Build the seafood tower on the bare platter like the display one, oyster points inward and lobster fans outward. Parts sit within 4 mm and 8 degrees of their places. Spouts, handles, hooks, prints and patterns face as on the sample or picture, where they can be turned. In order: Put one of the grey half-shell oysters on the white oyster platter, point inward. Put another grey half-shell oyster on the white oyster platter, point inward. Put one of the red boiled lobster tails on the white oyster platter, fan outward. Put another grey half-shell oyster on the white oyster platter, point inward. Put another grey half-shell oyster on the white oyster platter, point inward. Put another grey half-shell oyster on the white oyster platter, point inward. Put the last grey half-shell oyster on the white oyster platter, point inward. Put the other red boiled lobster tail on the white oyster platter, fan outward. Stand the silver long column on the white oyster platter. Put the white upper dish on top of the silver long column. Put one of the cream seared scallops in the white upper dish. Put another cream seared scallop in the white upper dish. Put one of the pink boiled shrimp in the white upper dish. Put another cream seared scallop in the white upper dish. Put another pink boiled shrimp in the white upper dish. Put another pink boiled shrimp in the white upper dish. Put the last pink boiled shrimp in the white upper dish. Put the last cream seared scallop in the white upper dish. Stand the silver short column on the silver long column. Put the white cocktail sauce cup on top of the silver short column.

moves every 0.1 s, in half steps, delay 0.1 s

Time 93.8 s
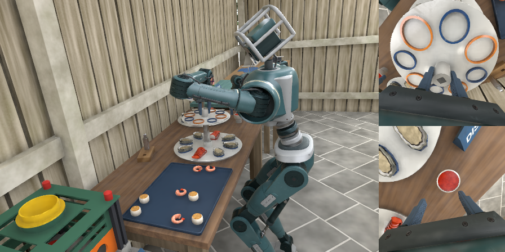C520 R563648687500600500592500539078e637583699 L507618608492598519407500464038e485560527

L500508500
L500508500
L500506500
L500496500
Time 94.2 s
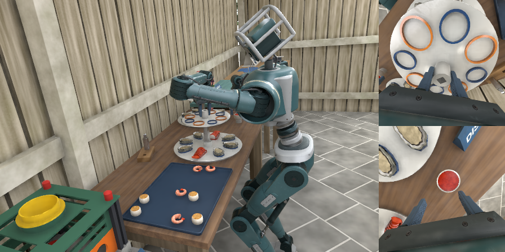C520 R563648687500600500592500539078e637583699 L507620608492598519407500464038e484561527

hold
hold
hold
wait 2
L501500498500500500520
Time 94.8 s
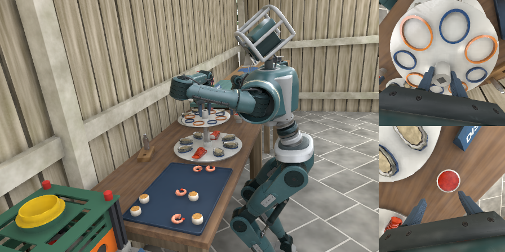C520 R563648687500600500592500539078e637583699 L507620608492598519407500464038e484561527

hold
hold
hold
L500500500
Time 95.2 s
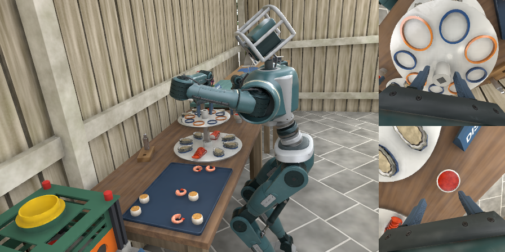C520 R563648687500600500592500539078e637583699 L507620608492598519407500464058e484561527

L500482500
L500460500
L498438487500494500500
L494424466500488500495
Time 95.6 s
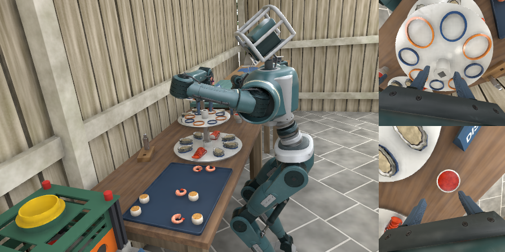C520 R563648687500600500592500539078e637583699 L507611607492598519407500462058e486558525

L491448440498478499500
L485488417496468499500e510490425
L482516403495464496500e510504413
L483528399495464496500e511518409
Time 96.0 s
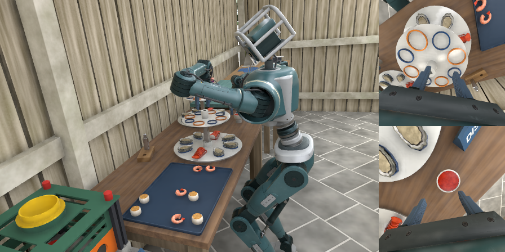C520 R563648687500600500592500539078e637583699 L504606590490598515418500443053e488555510

L484532402495464496500e516524408
L484532404495462496500e523524411
L484530402497462497500
L484532402497464497500
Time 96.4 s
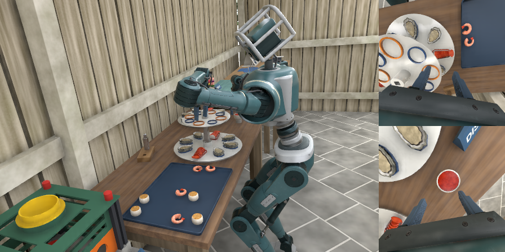C520 R563648687500600500592500539078e637583699 L500613568489599510437500422053e493562488

L484532404496464494500
L484530404496464494500
L484530402497464497500
L484532402497462495500
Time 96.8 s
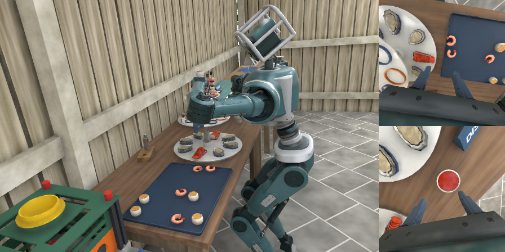C520 R563648687500600500592500539078e637583699 L497620546490599505461500408053e506572468

L484530404497464495500
L483530406497464495500
L485534404499464496500
L484536404499464497500
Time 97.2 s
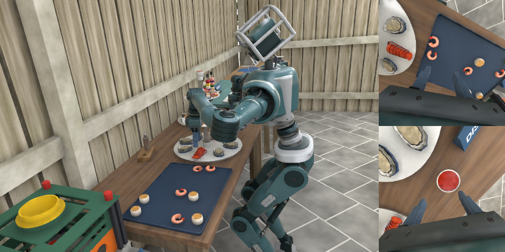C520 R563648687500600500592500539078e637583699 L493627524494600502489501401053e525583454

L484538404499462496500e587536468
L483542406499462496500e580538476
L485546406499464496500e573530482
L484552408499466496500e566518486
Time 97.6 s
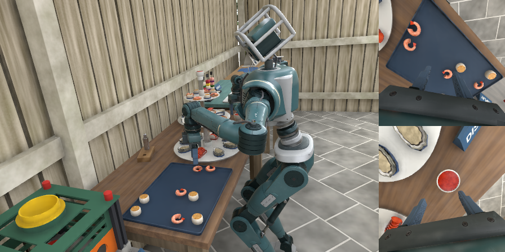C520 R563648687500600500592500539078e637583699 L490637503497600500518501402053e543590448

L485560417499468496500e551512492
L487566426501470496500e539510496
L490562448501480498500
L494552473500490500500
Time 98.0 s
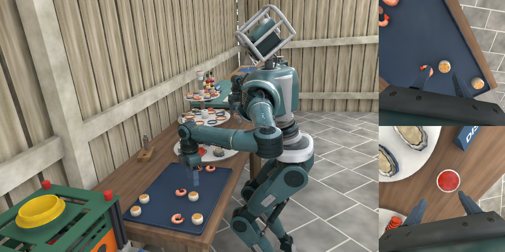C520 R563648687500600500592500539078e637583699 L488651487500600501538501407053e552592447

L497530491
L499510497
L500502500
hold
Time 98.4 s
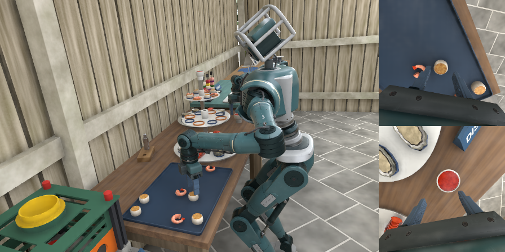C520 R563648687500600500592500539078e637583699 L488655485500600501539501408053e552592447

hold
L497518503
L494538504
L497538503498500499500
L499530502
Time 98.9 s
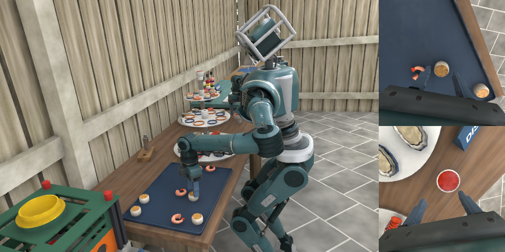C520 R563648687500600500592500539078e637583699 L487661486500600500539500408053e549591447

L500518500
hold
hold
L500498500500500500484
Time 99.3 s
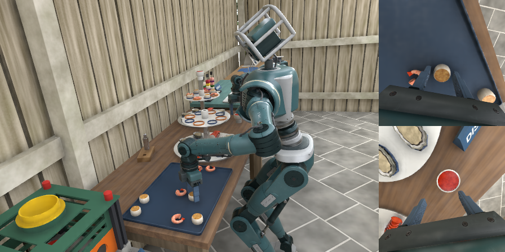C520 R563648687500600500592500539078e637583699 L487664486500600500539500408053e549590447

hold
hold
hold
hold
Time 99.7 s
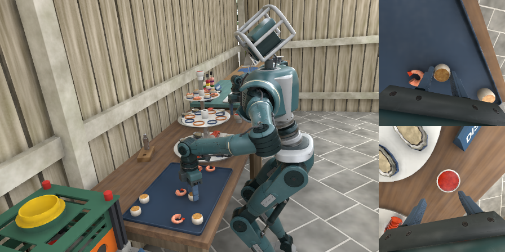C520 R563648687500600500592500539078e637583699 L487664486500600500539500408038e549590447

hold
L499484502500500500497e509510499
L501464504500498500500
L501440517500496500500
L501422534500492500500
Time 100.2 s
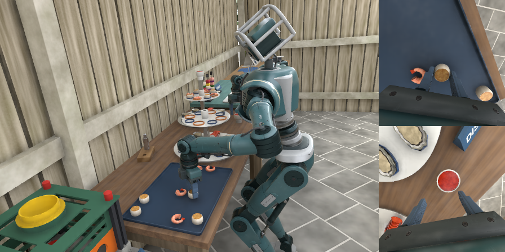C520 R563648687500600500592500539078e637583699 L487660486500600500540500408038e550592447

L501418555500488500500
L500428570500484500500
L501440580501480498500
L502450589501478498500
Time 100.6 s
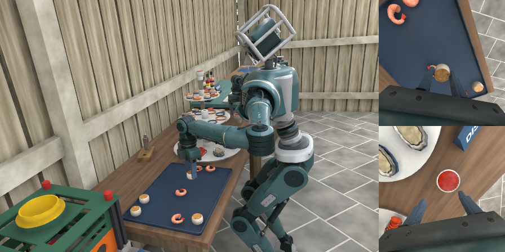C520 R563648687500600500592500539078e637583699 L487641500499600500550500413037e540589449

L500458595500478500500
L500462595500478500500
L502464596501476498500
L501464597503476499500
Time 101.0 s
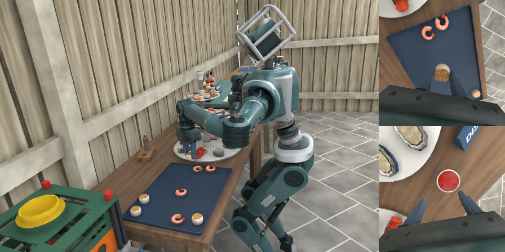C520 R563648687500600500592500539078e637583699 L487631521500600499564500423037e520581457

L499464597502476501500e418456563
L499464597500476500500e421450573
L499462597500476500500e430448578
L501464597502476501500e439452583
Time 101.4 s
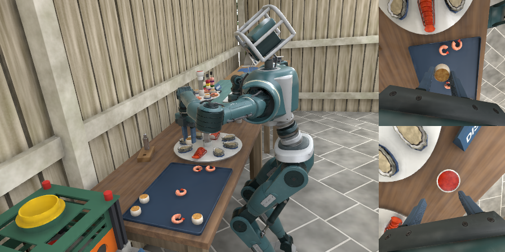C520 R563648687500600500592500539078e637583699 L487624540500600499575500434037e506573468

L501464597502476501500e446456585
L499464597503478499500e455456590
L499464597501478498500e463458591
L499464597500476500500
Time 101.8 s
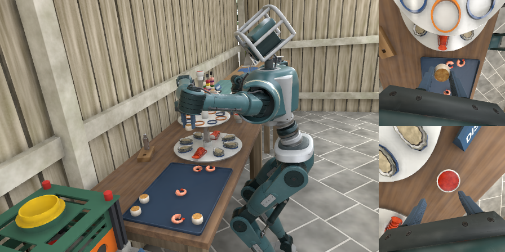C520 R563648687500600500592500539078e637583699 L486615565500600500587500450037e492560493

L499466597501476503500
L499470597502478501500
L501482599500478500500
L500498595500478500500
